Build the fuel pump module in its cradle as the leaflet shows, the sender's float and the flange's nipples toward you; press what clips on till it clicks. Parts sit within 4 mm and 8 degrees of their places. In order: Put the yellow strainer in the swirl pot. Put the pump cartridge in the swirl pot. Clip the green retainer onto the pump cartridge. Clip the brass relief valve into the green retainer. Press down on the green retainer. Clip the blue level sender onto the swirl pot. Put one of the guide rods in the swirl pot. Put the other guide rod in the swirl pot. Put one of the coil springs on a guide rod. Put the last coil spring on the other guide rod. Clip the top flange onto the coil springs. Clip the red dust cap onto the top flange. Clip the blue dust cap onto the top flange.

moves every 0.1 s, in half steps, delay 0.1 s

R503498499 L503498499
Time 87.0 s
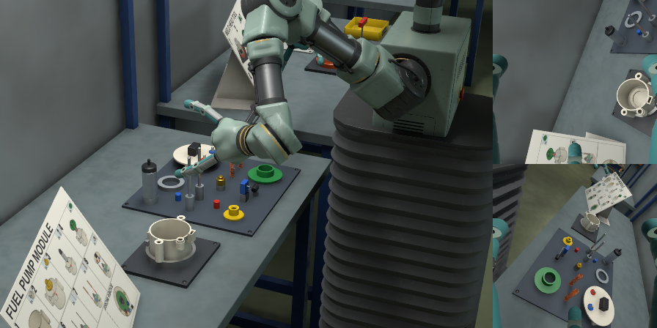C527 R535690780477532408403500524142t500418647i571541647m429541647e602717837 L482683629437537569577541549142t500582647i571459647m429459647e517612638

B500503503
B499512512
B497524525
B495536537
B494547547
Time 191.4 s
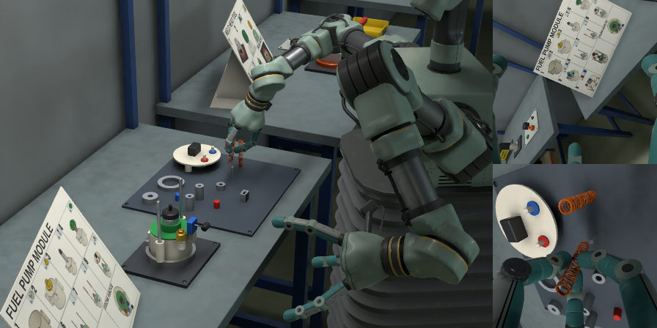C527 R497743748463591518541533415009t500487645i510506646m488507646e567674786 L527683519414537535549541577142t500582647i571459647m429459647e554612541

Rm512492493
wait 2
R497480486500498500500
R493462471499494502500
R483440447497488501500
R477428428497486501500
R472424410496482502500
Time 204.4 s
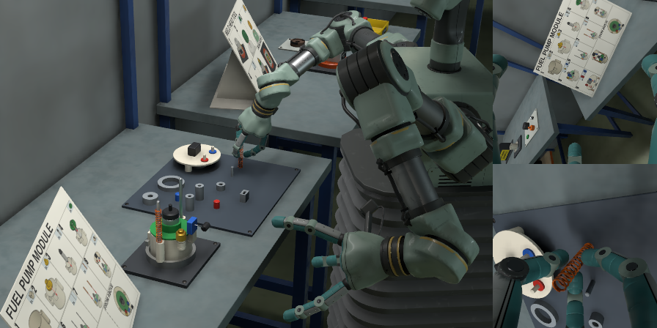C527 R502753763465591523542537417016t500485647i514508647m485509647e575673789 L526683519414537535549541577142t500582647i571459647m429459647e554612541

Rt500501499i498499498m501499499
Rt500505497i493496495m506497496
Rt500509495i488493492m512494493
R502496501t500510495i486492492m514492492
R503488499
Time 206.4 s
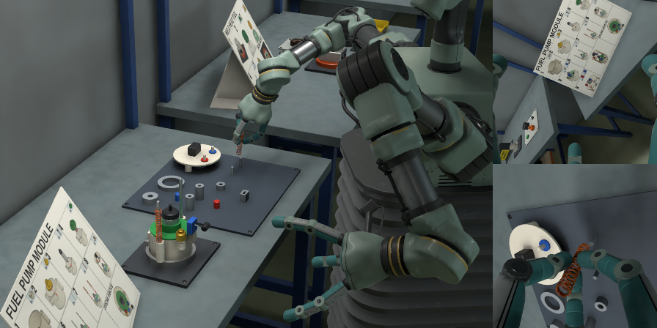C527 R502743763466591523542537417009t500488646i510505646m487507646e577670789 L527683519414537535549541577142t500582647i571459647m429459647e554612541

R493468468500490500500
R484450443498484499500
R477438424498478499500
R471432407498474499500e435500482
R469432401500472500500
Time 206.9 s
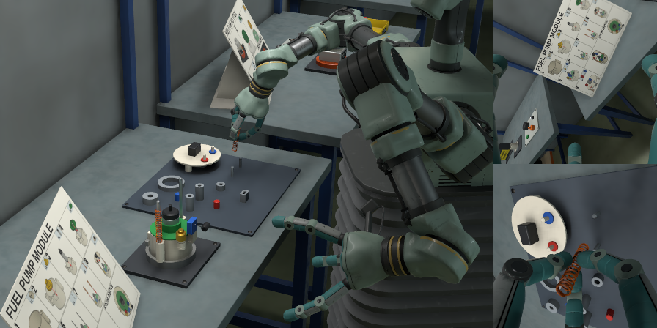C527 R499735752464591519550536421009t500488646i510505646m487507646e573671788 L527683519414537535549541577142t500582647i571459647m429459647e554612541

R467434397500474500500
R468438395500474500500i487497493m513492492
R467440392499474502500
R467444392499472502500
R467446392499472502500
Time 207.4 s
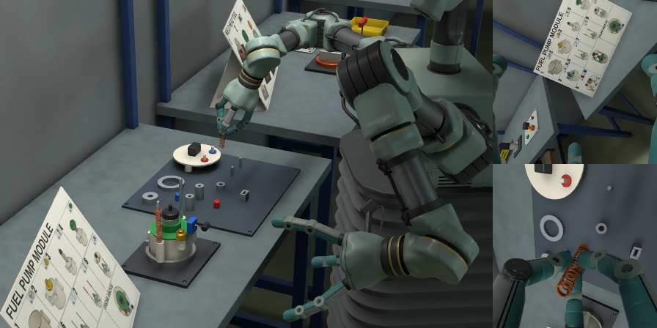C527 R491721729461591511565536433009t500488646i510506646m487507646e555670782 L526683519414537535549541577142t500582647i571459647m429459647e554612541

R467448392499472502500
R467450390499472502500
R467452390499472502500
R467454390499474502500
R467456390499474502500
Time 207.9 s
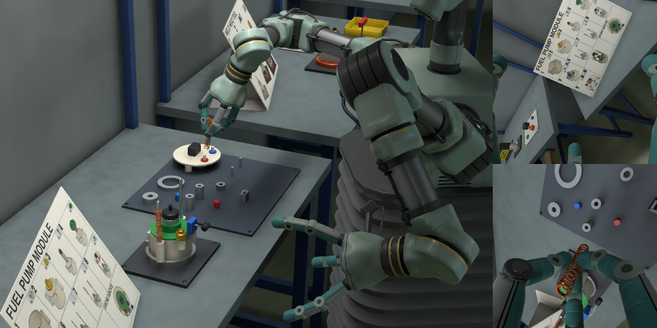C527 R482710704459591501578536449009t500488646i510506646m487507646e536666769 L526683519414537535549541577142t500582647i571459647m429459647e554612541

R466458387499474502500
R466462387499472502500e435476414
R463466387499472497500e438474406
R464474390500472490500
R465486399501476484500
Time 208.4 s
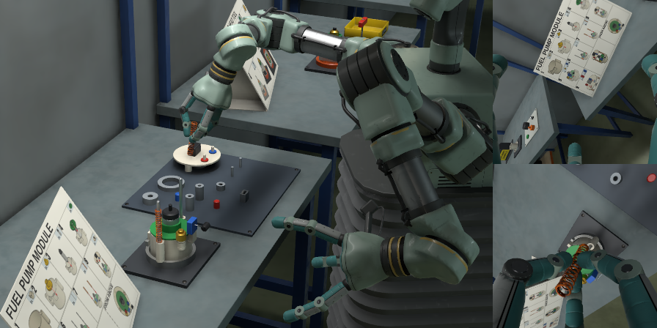C527 R474702678460591493587535466009t500488646i510506646m487507646e520661750 L527683519414537535549541577142t500582647i571459647m429459647e554612541

R473500416502480482500
R482516444503486485500
R494526474504492491500
R499522494
R501510503500498500500
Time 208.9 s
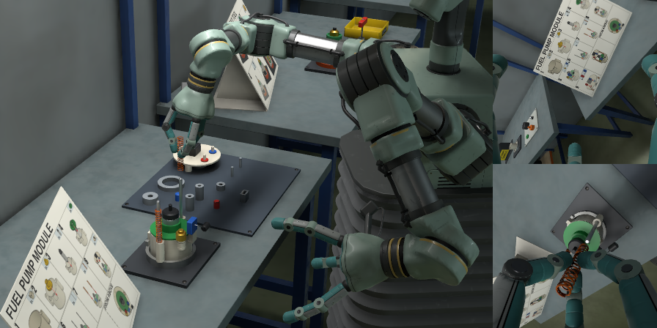C527 R469705663472596491594525478009t500488646i510506646m487507646e512659733 L526684518414537536549541577142t500582647i571459647m429459647e554612541

Rt499509496i488496494m514493493
hold
R503498502
R503500502t499508496m514492492
R503508502501500498500
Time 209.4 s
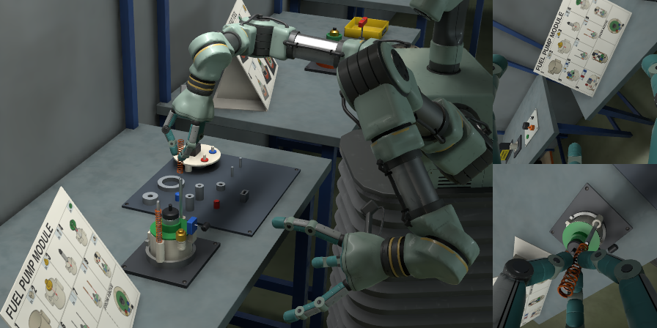C527 R469705663472596490594526479009t500489646i510506646m487508646e512660733 L527683518414537536549541577142t500582647i571459647m429459647e554612541

R502518501502500497500
R502524501
R502524501501500498500
hold
R503506502
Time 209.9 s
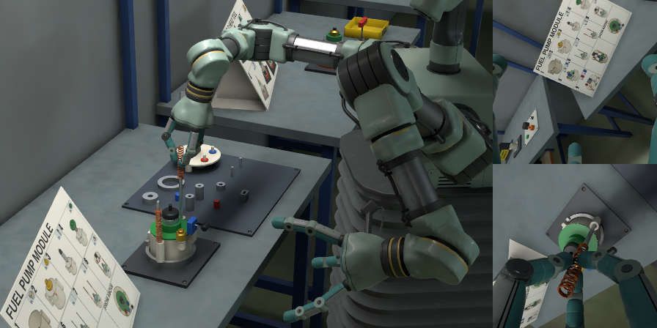C527 R469710663474596492595524479009t500489646i510506646m487508646e511662733 L526683518414537536549541577142t500582647i571459647m429459647e554612541

hold
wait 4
R502496504
R501496506
hold
R502498504
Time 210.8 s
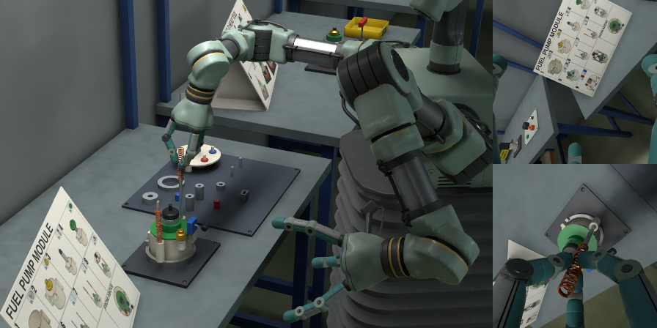C527 R469710663474596492595524479009t500489646i510506646m487508646e511663733 L527683518414537536549541577142t500582647i571459647m429459647e554612541

Rt499507496i487497493m515491491
hold
hold
R503514502
R503532502
R503552502
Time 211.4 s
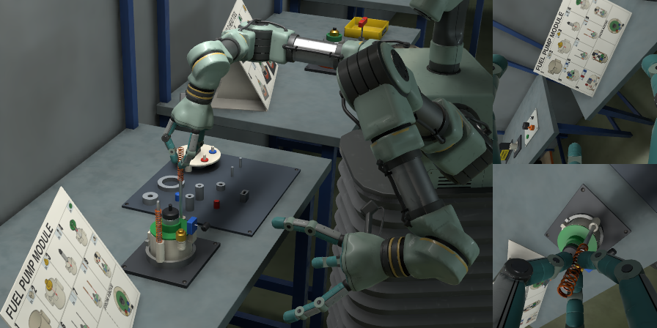C527 R469711663474596492595524479009t500489645i510506646m487507646e511663733 L527683518414537536549541577142t500582647i571459647m429459647e554612541

R501562503
R501568503
R502568501
R502562501
R503556502
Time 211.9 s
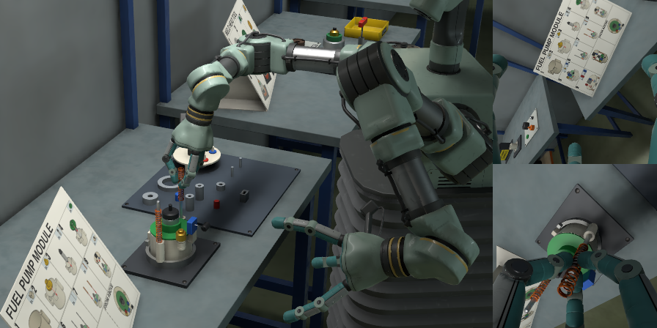C527 R468725663474596492595524479009t500489645i510506646m487507646e511672733 L526683518414537536549541577142t500582647i571459647m429459647e554612541

R503544502500500500500
R503532502
R502516501
R502506501
hold
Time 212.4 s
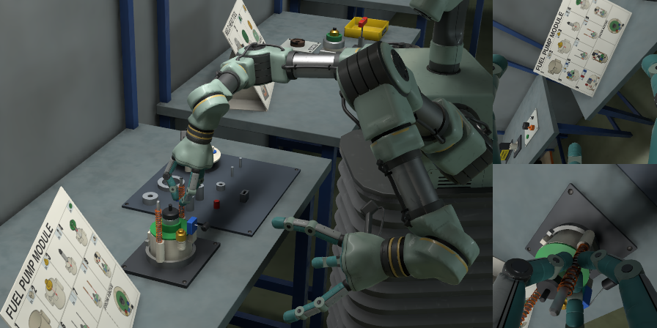C527 R469735663474596492595524479009t500489645i510506646m487507646e512678733 L527683518414537536549541577142t500582647i571459647m429459647e554612541

hold
Rt499507496i488497494m515492491
Rt499503498i494498497m508496496
Rt500500501i499500500m500500501
Rt500499500i501501500m499501500
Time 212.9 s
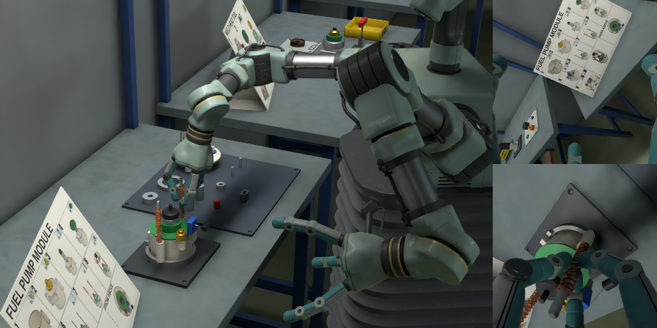C527 R469735663474596492595524479009t500488645i510506646m488507646e512678733 L527683518414537536549541577142t500582647i571459647m429459647e554612541

Rt500498500i502502500m498501500
Rt500497499i503502499m497502499
Rt500494500i506504500m496503500
Ri505503500
Rt500496501m498501501
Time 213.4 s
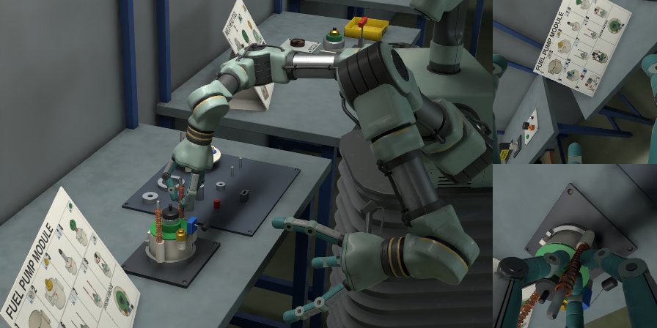C527 R469735663474596492595524479018t500484646i514508646m484509646e512678733 L527683518414537536549541577142t500582647i571459647m429459647e554612541

R503486502
R503466502
R501440503
R501416503t500499500
R502408511499500504500t500491500i508504500m493504499
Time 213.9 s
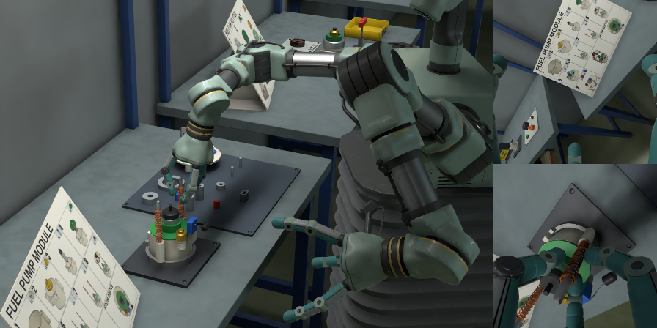C527 R469731663474596492595524479025t500480646i517510646m482510647e512676733 L526683518414537536549541577142t500582647i571459647m429459647e554612541

R503412524498496513500t500489500i510505500m491505499
R505430552500494522500m492505500
R504450585502494528500
R504472614509494526500
R502490628513492516500
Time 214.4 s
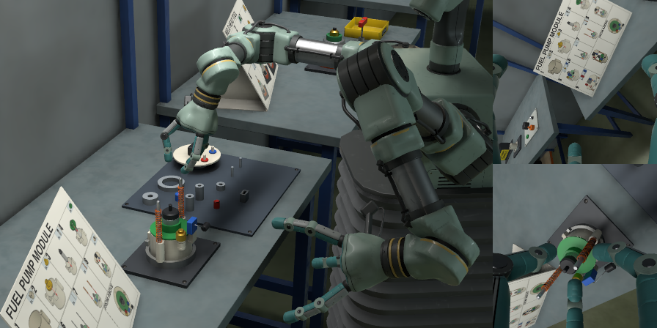C527 R469714671463593491592535482045t500469646i526515646m474515646e515666742 L527684518414537536549541577142t500582647i571459647m429459647e554612541

R503504630517492507500
R503514630518492502500
R501520629519492501500
R502526628517494500500
R502530628517494500500
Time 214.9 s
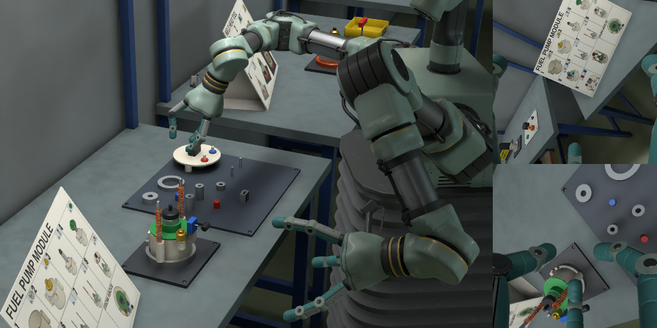C527 R469714700457590499590543492046t500469646i527515646m473516647e529665762 L527683519414537536549541577142t500582647i571459647m429459647e554612541

R502534628517494500500
R502536628517492497500
R503540623516492494500
R501544622513492487500
R499546621510492478500
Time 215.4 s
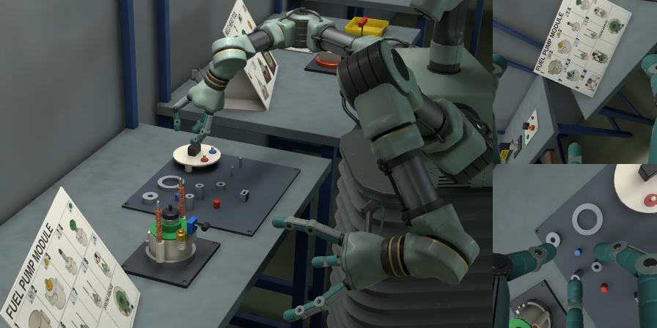C527 R469723729458590509591542503046t500469646i527515646m473516647e543667774 L527683519414537536549541577142t500582647i571459647m429459647e554612541

R498550620504492469500
R498552615499490463500
R499554611494490462500
R499556601490490462500
R500552585488492465500
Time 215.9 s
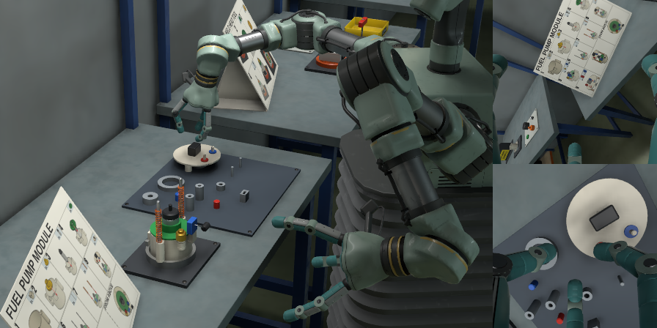C527 R469735755480598508598519510046t500469646i527515646m473516647e547669777 L526683519414537536549541577142t500582647i571459647m429459647e554612541

R499546565489492470500
R499530543492494480500
hold
R503502507
hold
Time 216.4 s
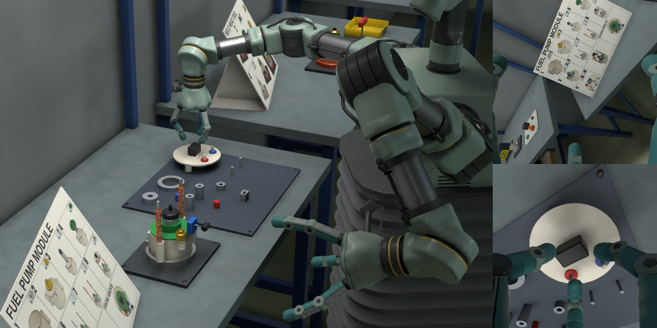C527 R470745769500600499599500515046t500469646i527515646m473516647e539672771 L526683519414537535549541577142t500582647i571459647m429459647e554612541

hold
hold
hold
hold
R501496496
hold
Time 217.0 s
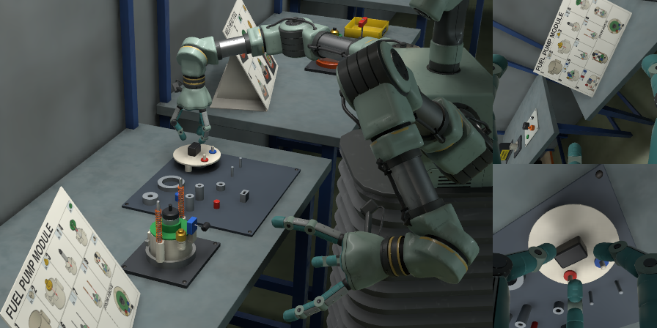C527 R470745769500600500599500515046t500469646i527515646m473516647e539672771 L526683519414537535549541577142t500582647i571459647m429459647e554612541

hold
hold
R504516498
R506536499
R506548499
R503542499
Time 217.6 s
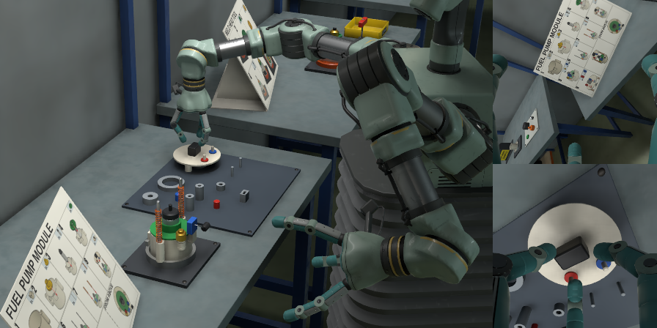C527 R470747768500600500599500515046t500469646i527515646m473516647e539674771 L527683519414537535549541577142t500582647i571459647m429459647e554612541

R501524498
R503510499
hold
Rt500504500i497499500m504498500
Rt500505500i496498500m504497500
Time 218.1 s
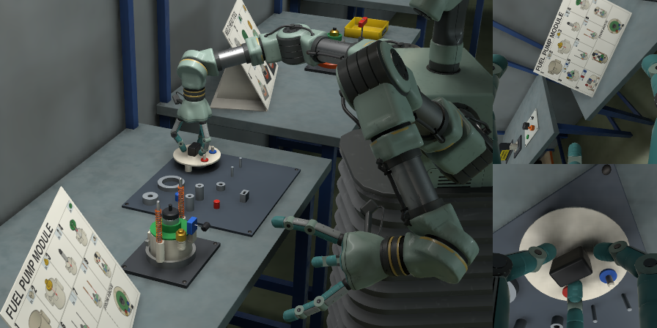C527 R470753769500600500599500515046t500469646i527515646m473516647e538677770 L526683519414537536549541577142t500582647i571459647m429459647e554612541

Rm504497500
Rt500505500i496498500m504497500
Rt500505500i496498500m505497500
hold
Rt500505500i496498500m505497500
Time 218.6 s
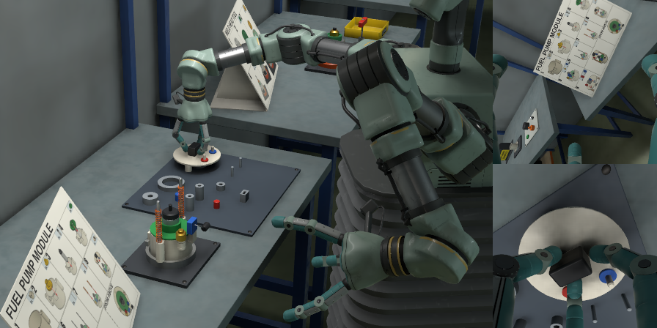C527 R470753769500600500599500515033t500476646i522513646m479512647e538677770 L526683519414537535549541577142t500582647i571459647m429459647e554612541

Rt500499500i496498500m505497500
Rt500499500m501500500
Rt500502500i499499500m503498499
Rt500513495i488493494m514492492
Rt500522490i477487486m526485484
R503496499t500520490
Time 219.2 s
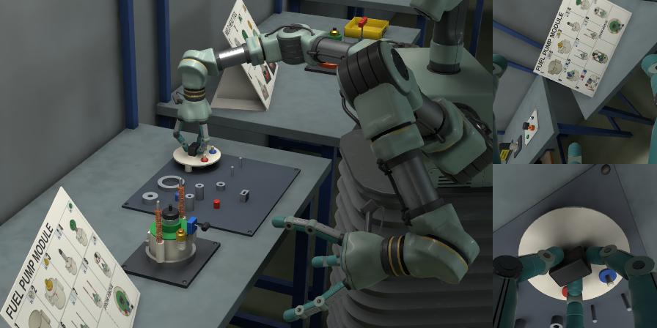C527 R470753769500600500599500515026t500479647i518511646m482510647e538677770 L527683519414537535549541577142t500582647i571459647m429459647e554612541

R503486499t500518491m523485485
R503474499
R501460498
R501452498
R503452499t500519490i478488486m524484484
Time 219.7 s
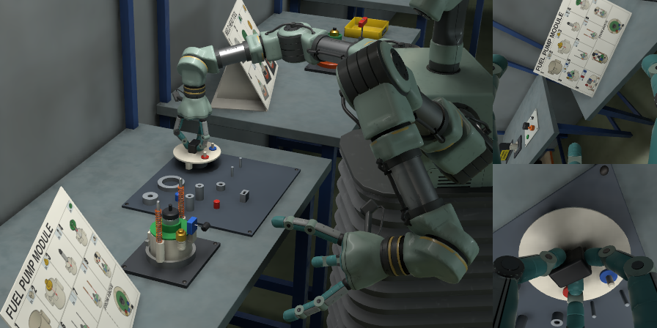C527 R470750769500600500599500515023t500480646i517510645m484510646e539675770 L526683519414537535549541577142t500582647i571459647m429459647e554612541

R503460499t500522488i475486483m527483481
R503474499t500524487i472485481m529481478
Rt500525486i471484480m531480477
hold
hold
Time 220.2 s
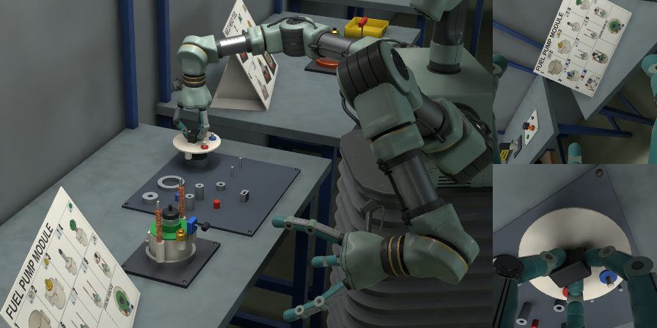C527 R470743769500600500599500515022t500481646i516510645m484510646e539672771 L527683519414537535549541577142t500582647i571459647m429459647e554612541

R502484482504500508500
R503468461508500517500
R504450435511500530500
R503442417512500535500e532478524
R502438402512500540500
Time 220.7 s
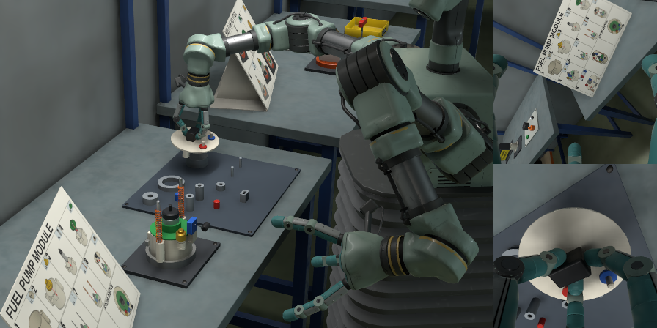C527 R469738761489599505598511515022t500481646i516510645m484510646e543670774 L526683519414537535549541577142t500582647i571459647m429459647e554612541

R499438392509500540500
R499440385506498538500
R498442382502498533500i472485481
R498444382497498522500
R497446384493498514500
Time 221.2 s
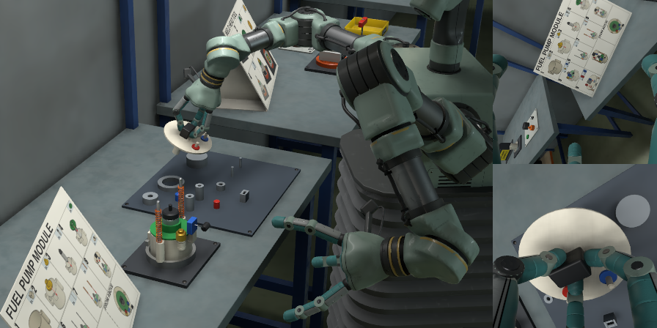C527 R468725737461591511591537517022t500481646i516510645m484510646e546667776 L526683519414537535549541577142t500582647i571459647m429459647e554612541

R496448383488498506500
R497450381488498504500
R495452380487498501500
R497454381488496499500
R495456380488496499500
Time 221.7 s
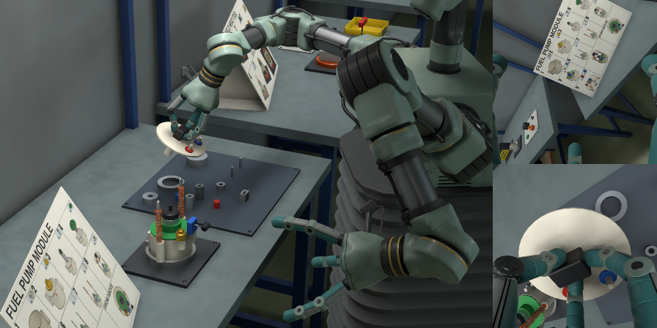C527 R466714710456590503589543515022t500481646i516510645m484510646e534664767 L526683519414537535549541577142t500582647i571459647m429459647e554612541

R496458378488496499500e441476428
R496460378487498494500
R496462378489498488500
R493464379491498477500
R492466378495498468500
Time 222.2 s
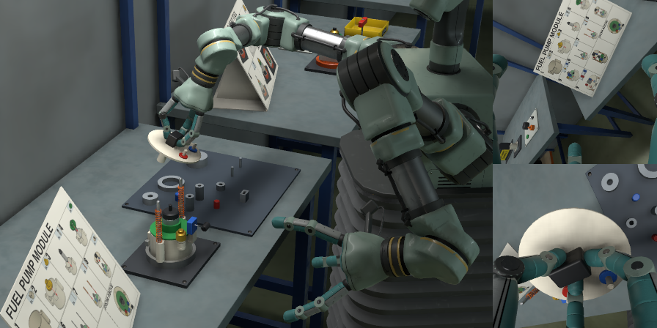C527 R464706682461592494591539514022t500481646i516510645m484510646e521659750 L527683519414537535549541577142t500582647i571459647m429459647e554612541

R491472379497498462500
R493478383501498460500
R495492397504498462500t500525485i472486481m530480476
R496504415505498467500
R497522447504500476500
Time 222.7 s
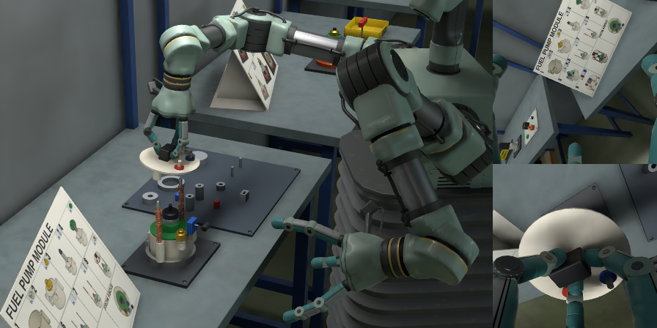C527 R462702656490599494598511515022t500481646i516510645m484510646e509652721 L526684518414537535549541577142t500582647i571459647m429459647e554612541

R500528476
R502524497501500496500
hold
R502500504
hold
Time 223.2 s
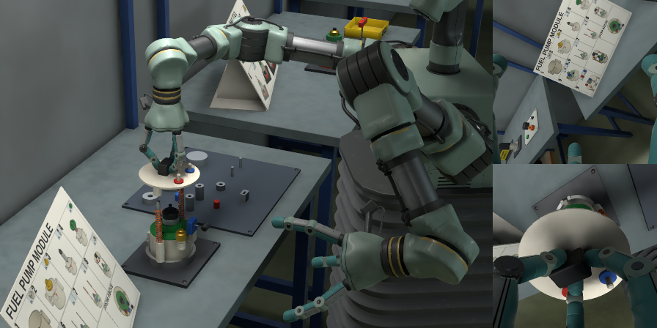C527 R462707651498600496599502515022t500481645i516510645m484510646e506654709 L526683519414537536549541577142t500582647i571459647m429459647e554612541

hold
hold
hold
R504496505
hold
R504496505
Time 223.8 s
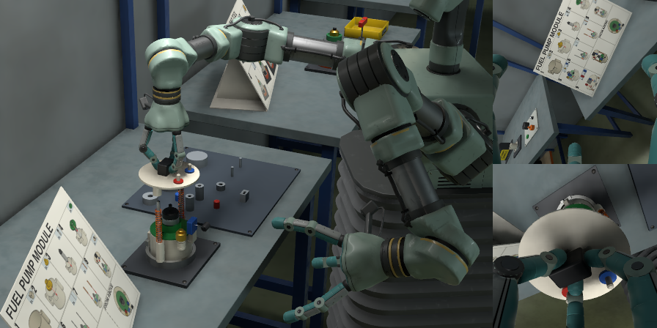C527 R462707651498600496599502515022t500481645i516510645m484510646e507654709 L527684518414537536549541577142t500582647i571459647m429459647e554612541

hold
hold
hold
R502510504501500496500
R501522503502498494500
R502530501
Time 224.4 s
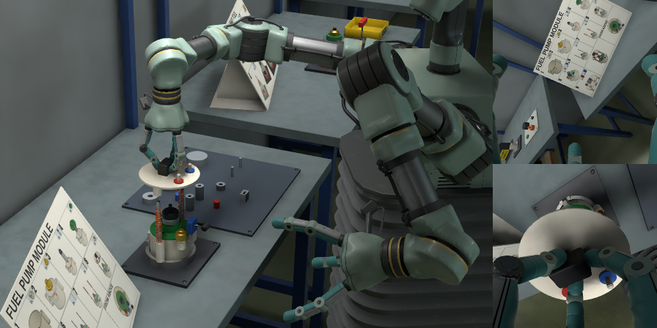C527 R462708652500600496599501515022t500481645i516510645m484510646e507654710 L527683518414537536549541577142t500582647i571459647m429459647e554612541

R502524501
R503516502
hold
hold
Ri473486483m531479476
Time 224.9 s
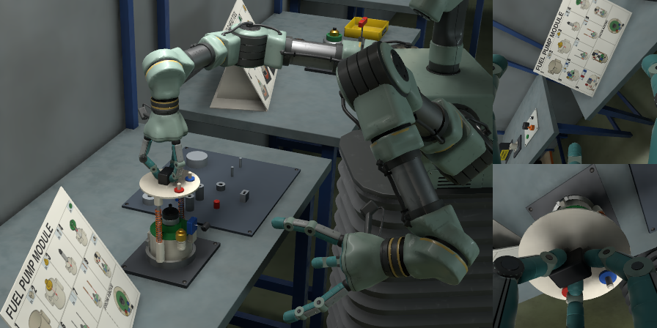C527 R462713651501600497599499516022t500481645i516510645m484510646e506657708 L527683518414537536549541577142t500582647i571459647m429459647e554612541

hold
R502498504
R502508504
R503520502
R503526502
R503528502
R503526502
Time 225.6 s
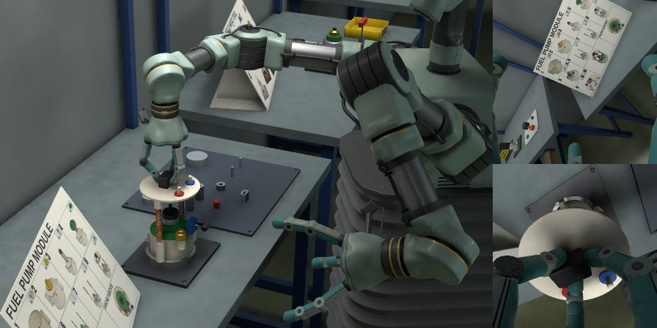C527 R462716651501600497599500516022t500481645i516510645m484510646e506659709 L527683518414537536549541577142t500582647i571459647m429459647e554612541

R503532502
R503534502t500524487i473483480m531481477
R503528502
R502518504
R502506504
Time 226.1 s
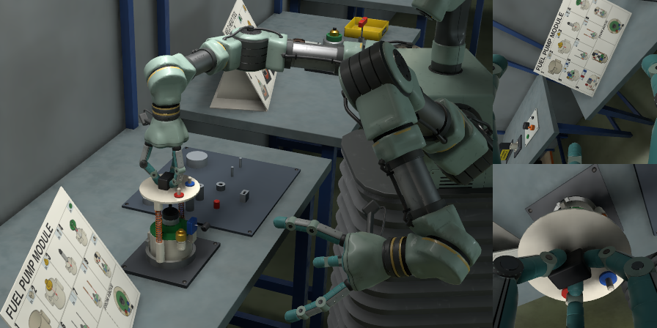C527 R462716651500600496599501516021t500481645i515510644m484510646e506660709 L527683518414537536549541577142t500582647i571459647m429459647e554612541

R502494504
R503486502
R503486502
hold
hold
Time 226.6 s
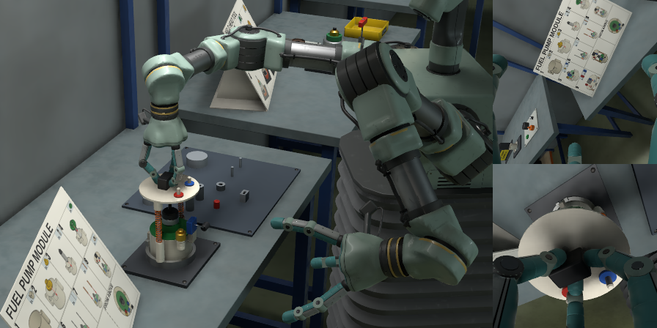C527 R462716651501600497599499516022t500481646i516510645m484510646e506659709 L526684518414537536549541577142t500582647i571459647m429459647e554612541

R505492503
R505498503t500519490i478487486m524485484
Rt500507497i492495496m509495496
Rt500499500i501500500m499500500
Rt500498500i501501500m498501500
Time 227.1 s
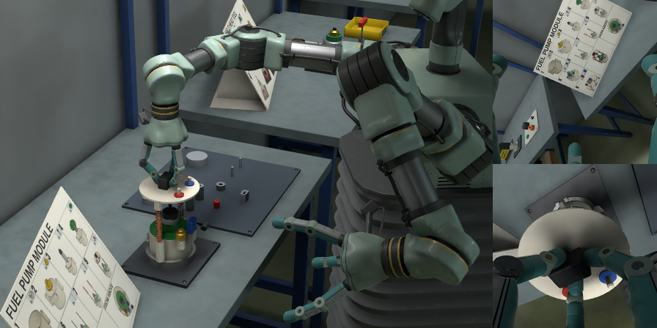C527 R462716652501600497599500516023t500480646i516510645m484510646e506659709 L527683518414537536549541577142t500582647i571459647m429459647e554612541

Rt500497500i502502500m498501500
Rt500497500i503502500m497502500
R503500502t500495500i506503501m494503500
Rt500495500i505503501
Rt500497500i503502501
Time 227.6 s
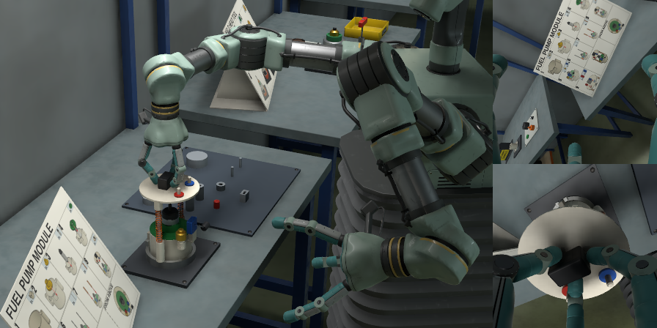C527 R462716651501600497599500516033t500475646i521512645m479513647e506659709 L527683518414537536549541577142t500582647i571459647m429459647e554612541

hold
R503494502
R503478502i501500500
R504460505499500502500t500503500i497498500m503498500
R509448516496502509500t500503499i496497498m505497498
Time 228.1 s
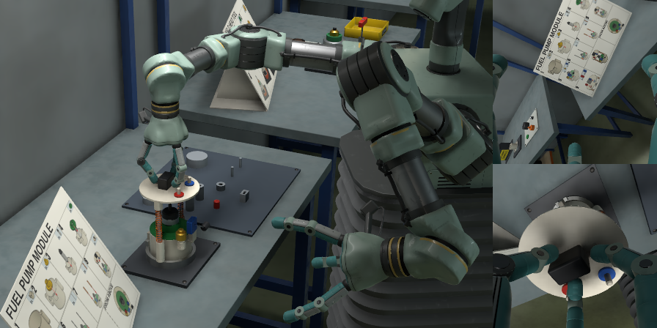C527 R462714651501600497599500516040t500472646i524514646m476514647e506658709 L526683518414537536549541577142t500582647i571459647m429459647e554612541

R516450533494506520500t500511496i485491494m515491493
R530464559492510529500t500502500i497498499m503498499e518506605
R543484583491512535500t500510497i488493495m512493495e529520631
R550508600491514538500t500496503i506504504m494503504e539534638
R553526607494514537500m494503503
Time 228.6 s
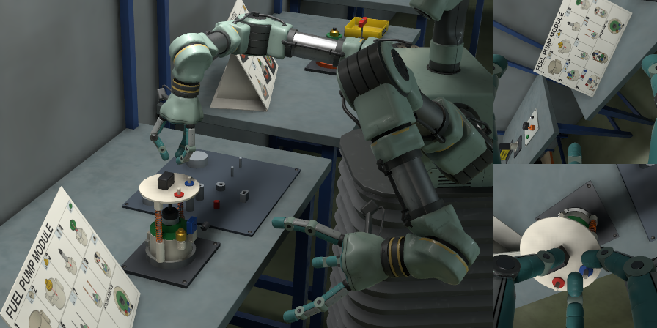C527 R467707662482598492598519510016t500481644i513507642m487508643e509656726 L527683518414537536549541577142t500582647i571459647m429459647e554611541

R552542604496516534500
R550552600498516528500i504502501
R549564594500516517500
R544574591501514506500
R539582585504514491500
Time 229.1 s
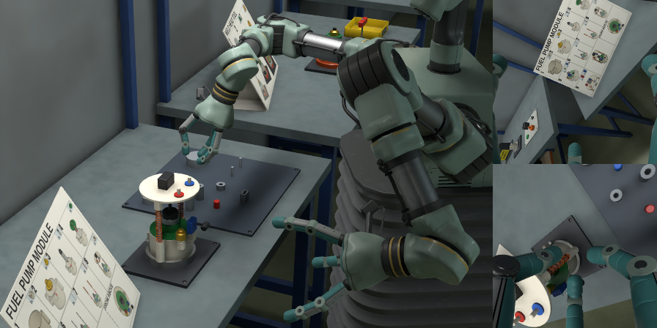C527 R477718685460591494592540497031t500476647i520512646m480512646e522665753 L527683519414537536549541577142t500582647i571459647m429459647e554612541

R535588580504514476500
R530592569504516466500
R527594560503514461500
R520592548501512460500
R518588541500512461500
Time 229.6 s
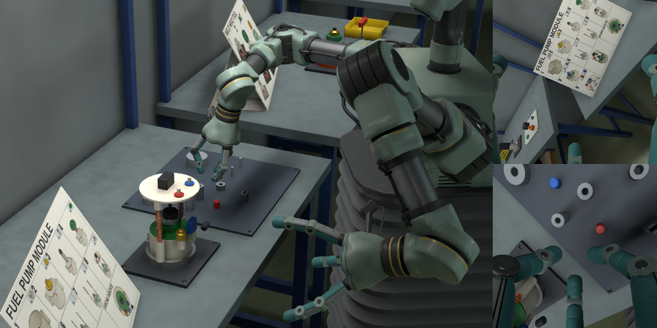C527 R485739701479598500597520488032t500476647i520512646m480512646e530674762 L527683519414537536549541577142t500582647i571459647m429459647e554612541

R513574531500510468500
R508558520500508476500
R505532511500504486500
R504512505500502493500
hold
